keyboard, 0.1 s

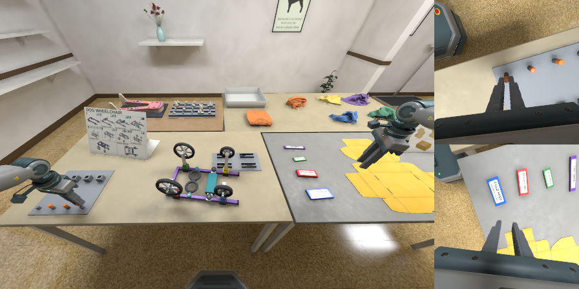R 650 499 416, 0 100 0, 37 0 93, 27. L -650 664 313, 0 100 0, -99 0 13, 12. Base. Head 0 43. Camera 709, 0 68 73, 100 0 0

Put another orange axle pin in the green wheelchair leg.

L> d10 r17 w6 x12
